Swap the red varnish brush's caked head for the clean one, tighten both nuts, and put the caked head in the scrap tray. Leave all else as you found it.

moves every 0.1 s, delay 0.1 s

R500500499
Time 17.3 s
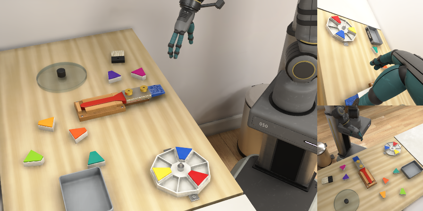C539 R520663517500600500446500416081t513490603i518589604m503590605e605606518

B501500496
B504500487
B508499473
R499500499 B512498459
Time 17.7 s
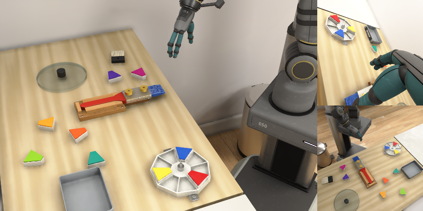C539 R519663518500600500444500417081t513490603i518589604m503590605e605606517

B515498446
B518497435
B521497427
B522496421
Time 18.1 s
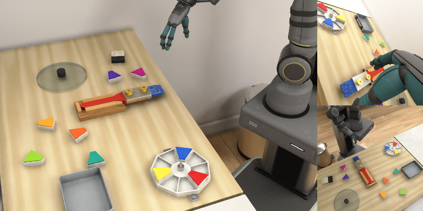C539 R515663529500600500432500427081t513490603i518589604m503590605e600606515

B523496418
B523496418
B523496420
B521497425
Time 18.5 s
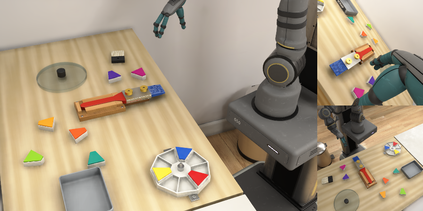C539 R511663544500600500419500442081t513490603i518589604m503590605e591606514

B519497433
B516498444
B512498455
B508499468
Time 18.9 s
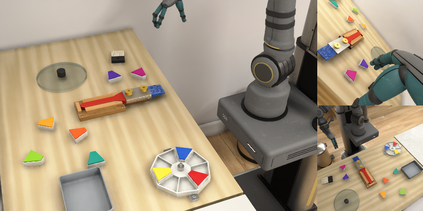C539 R511663560500600500409500459081t513490603i518589604m503590605e583606514

B505499483
hold
hold
hold
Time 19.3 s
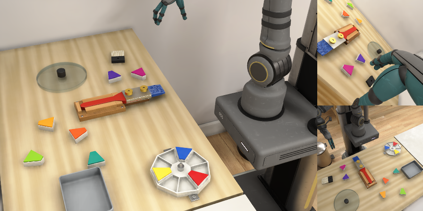C539 R511663563500600500407500464081t513490603i518589604m503590605e581606514

hold
hold
R499502500
R499509500e500509500
R499519500e500518500
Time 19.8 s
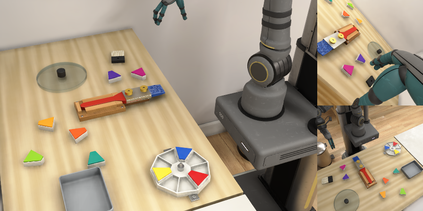C539 R511663563500600500407500463081t513490603i518589604m503590605e581606514

R499528500e500526500
R499533500e500529500
R500533500e500529500
R500531500e500529500
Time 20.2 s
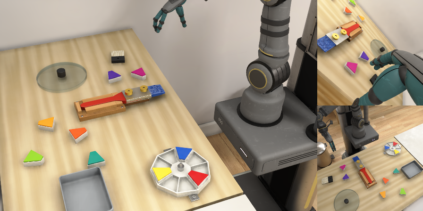C539 R511671563500600500407500463081t513490603i518589604m503590605e581612514

R500529500e500529500
R499525500e500529499
R499517499e501524499
R499509500
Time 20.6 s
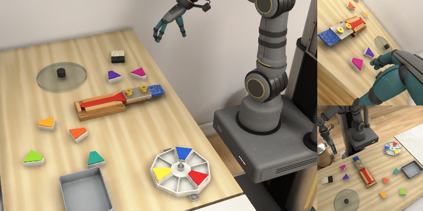C539 R511680563500600500407500463081t513490603i518589604m503590605e581621514

hold
hold
hold
R494501492500503500500t500501500i500499500m500499500
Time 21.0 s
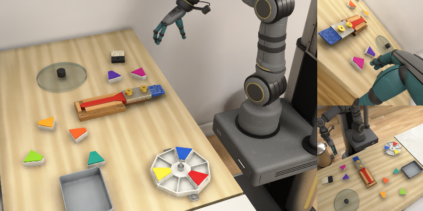C539 R511681564500600500407500463081t513490603i518589604m503590605e581625514

R488501484500508500500t500506501i500494501m500493500
R481501475500520500500t500511501i500488501m500488500
R478501471500531500500t500515501i500486501m500488500
R477501470500539500500t500513500i500488500m500488500
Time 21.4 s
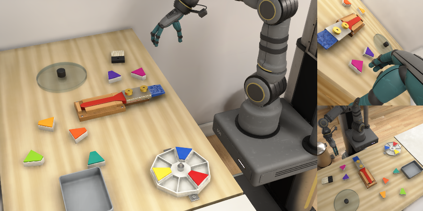C539 R509682560500600500405500470076t513495604i518583605m503584605e583625512

R477501471500543500500t500512500i500489500m500488500
R478501472500545500500t500511500i500490500m500488500
R478501472500546501500t500506500i500496500m500495500
R478501473500546501500t500504500i500496500m500495500e500504472
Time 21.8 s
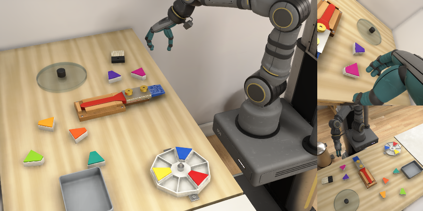C539 R501682550501600500402501518043t513512605i518567606m503567605e589625503

R478501472501546501500t501511498i500493499m500496499
R478501473500546501500t500501500i500498500m500498500
R478502472500546501500t501510498i500492498m500496499
R478502472500546501500t499496500i500502500m500501500e474501494
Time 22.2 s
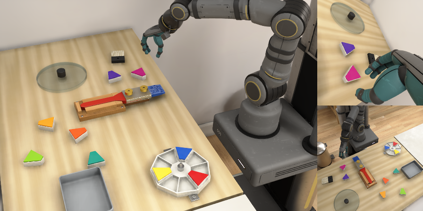C539 R495683541501600500422501562033t513518604i518562605m503564605e588626495

R479503473500545500500t500497500e470499508
R482502477500539500500e472497524
R486502481500531500500t500497501e476496558
R488497485500524502500e479499582
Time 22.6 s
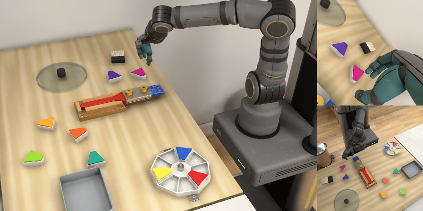C539 R490684533502600499457501590036t513516604i518563605m503564605e580626496

R489497488501520502500e475506585
R487496489501522502500e466514569
R485499485501529501500e451521548
R482503479500537500500e437528529
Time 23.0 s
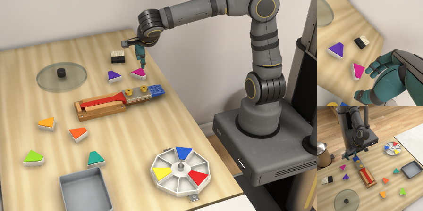C539 R487683530500600499476501597037t513514605i518564605m503565605e572627519

R480505475501542499500e430532511
R479506472501544499500e432533491
R478507470501542499500e438532476
R479507470501536499500e450528464
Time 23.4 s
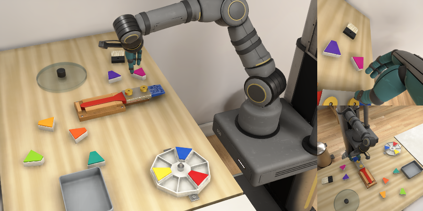C539 R481684522500600499523501597037t513514605i518564605m503565605e553636525

R482508474501525499500e464522465
R486507480501514500500e478515471
R492505487
R496502494
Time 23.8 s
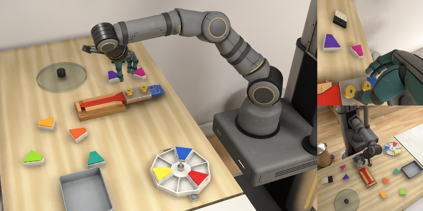C539 R475686514501600500548500588037t513514605i518564605m503565605e540643515

hold
hold
hold
R502509500500501500500
R503518500e504496498
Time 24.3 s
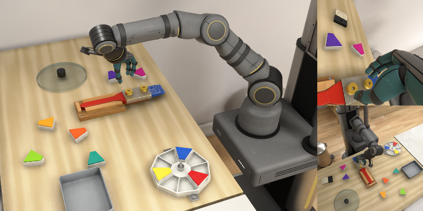C539 R475687513500600500549500587037t513514605i518564605m503565605e539644513

R505528500
R505531500
R504531500
R503527501t500504500i500498500m500498500
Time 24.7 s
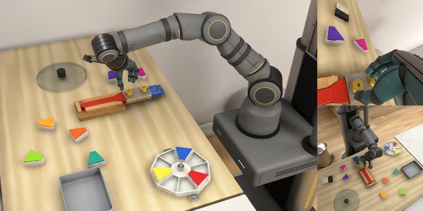C539 R476695513500600500550500587037t513514605i518564605m503565605e540643512

R501519501t500509500i500492500m500492500
R500511500t500512500i500489500m500489500
Rt500505500i500490500m500489500
Rt500505500i500501500m500496500
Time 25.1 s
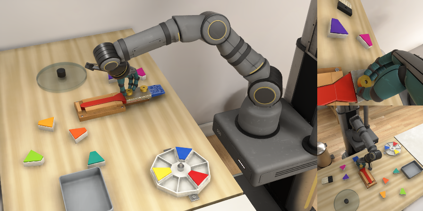C539 R477701513500600500550500587021t513523605i518556605m503557605e540643513

Rt500503499i500498499m500500499
Rt501511497i500494498m500499499
Rt501517494i499488496m500495498
R500500500t501517494i499487496m500494498
R500500500500498500500t501517494i499487496m500493498
R500500500500491500500
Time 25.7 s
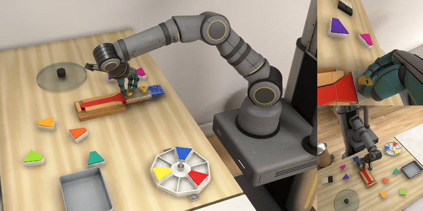C539 R476701513500600500550500587017t513526604i518555605m503556605e539643513

R500500500500483500500
R501500500500477500500
R500500500500474500500
R500500500500472500500
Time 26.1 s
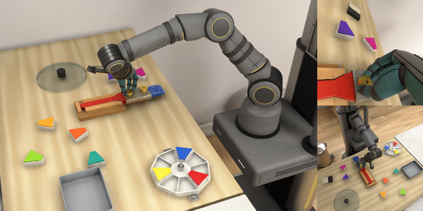C539 R476701513500600500535500594017t514526604i518555605m503555605e542641513

R500500500500471500500
R500500500500466500500
R500500499499460500500e534480503
R501500499499449500500
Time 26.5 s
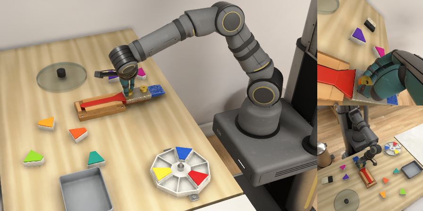C539 R477701513500600500503500600017t514525604i518555605m503555605e549636513

R501499499500439500500
R501500499500434501500
R501500500500435501500
R501500500500440500500t499517494m501494498
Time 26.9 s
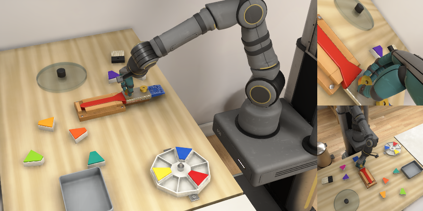C539 R477701513500600499444501583017t514525604i518555605m503555605e563629513

R501500500500445500500
R500500500500449500500
R500500500500451501500
R500500501500453501500
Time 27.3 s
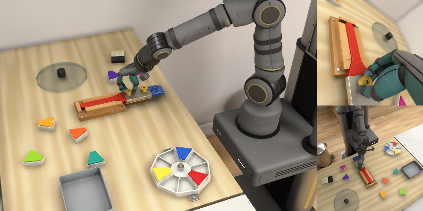C539 R477701513501600500407501537017t513526604i518555605m503556605e575626509

R500500501499453501500
R499500501499454501500
R498500501499453501500
R498500501499452501500
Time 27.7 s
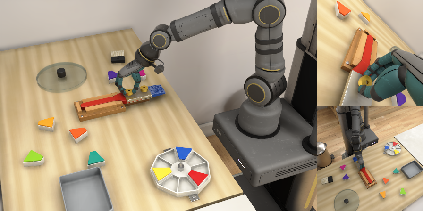C539 R478701513501600501401501489017t512526604i518555605m503556605e576626510

R498499501499449501500e479507532
R498500501498445500500
R498499500498440500500
R498499500498434500500
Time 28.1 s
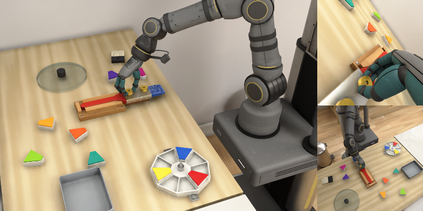C539 R478701513500600501416501446017t513525604i518554605m503555605e570627517

R499499500499429500500
R499500501499426500500
R499500501499427500500
R499500501499434499500
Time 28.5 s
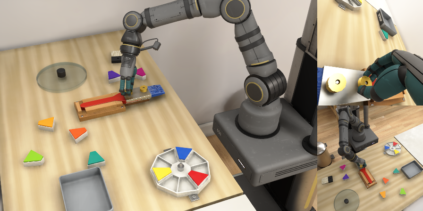C539 R478701513499600501472501404017t513524604i518554605m503555605e558635531

R499500501499445499500t500513496i500492498m500496499
R499500501500462499500t500505499i500497500m500499500
R499500500500481499500t500499500i500501500m500501500
R500500499500504499500t500498500m500501500
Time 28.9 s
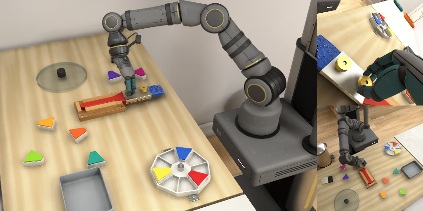C539 R477701514499600500537500407019t513524604i518555605m503555605e544647535

R500500499500525499500t499498500i500501500m500502500
R500500499500546500500t499498500i500502500m500503500
R500500499500561500500t499494500i500506500m500506500
R500500499500570500500t500492500i499510500m500506500
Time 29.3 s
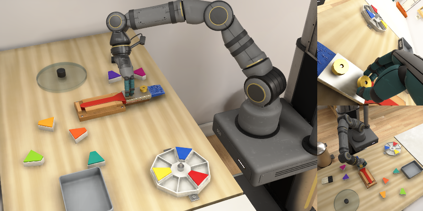C539 R477701513500600500513500401024t513521605i518557605m503558605e546644535

R500500500500573500500t500494500i500507500m500505500
R500500501500572500500i500503500
R500500501500569500500
R500500501499563500500
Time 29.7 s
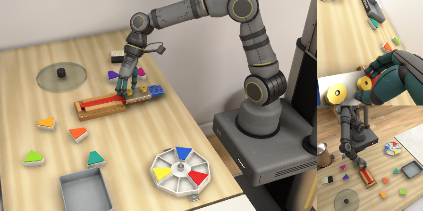C539 R477701513500600500441500419037t512515604i518564605m503564605e562632527

R499500500499557501500
R499500500500553501500
R499500500500550500500
R499499500500548500500
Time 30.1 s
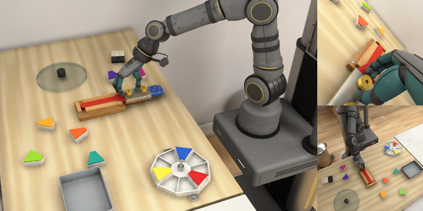C539 R478701513500600500405500469037t512515604i518564605m503564605e573626514

R499499500500547500500
R498499499500547500500
R498499499500548501500
R498499500500549501500
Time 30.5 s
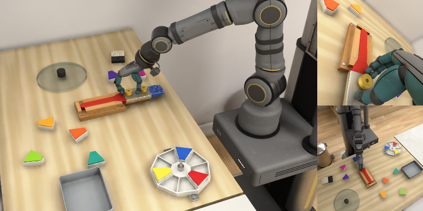C539 R478701513502600499402502518037t512515604i518564605m503564605e576625509

R498498502501551502500
R497498502501556501500
R497498502501561501500e460511518
R497498501501567501500
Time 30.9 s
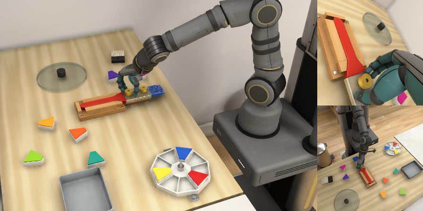C539 R478701513501600499420502560037t512515604i518564605m503564605e572626510

R498499501501571501500
R499499501502574500500
R500500501502574499500t500504500i500497500m500497500
R501501501502567499500t500509500i500492500m500492500
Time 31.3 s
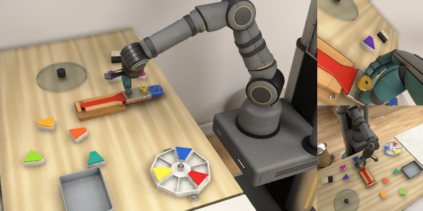C539 R477700513500600498490502599037t512515604i518564605m503564605e556632515

R501501501501556499500t500510500i500490500m500491500e458532499
R501500500501538499500t501506499i500497499m500499499
Rt500501500i500498500m500499500
Rm500497500
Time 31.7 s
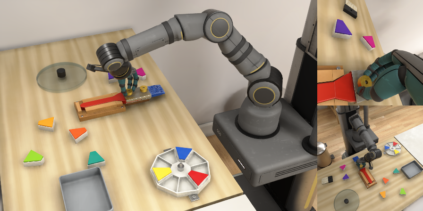C539 R477701513500600499546500589022t513523604i518557605m503557605e541642514

Rt500505499i499495499m500497500
Rt501508498i499493498m500497499
R500500500t501509498m500497499
Rt501510497i500493498
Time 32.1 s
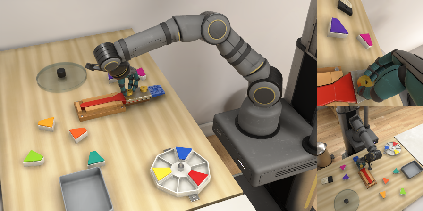C539 R477701513500600500549500587020t513523604i518556605m503556605e540643514

R500500500500498500500t501511497i500492498m501496499
R500500500500486501500
R500500500500471501500
R500499500500453501500
R500499500500440500500
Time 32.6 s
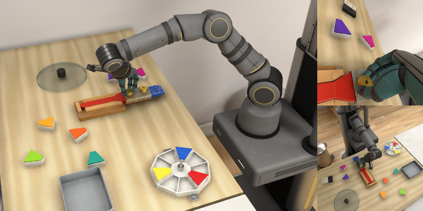C539 R477701513500600500540500592019t513524604i518555605m504555605e542641514

R500499499500431500500
R501499499500427500500
R501500499501428500500t500513496i499491497m500495498
R501500499501431500500t501514496i499490497
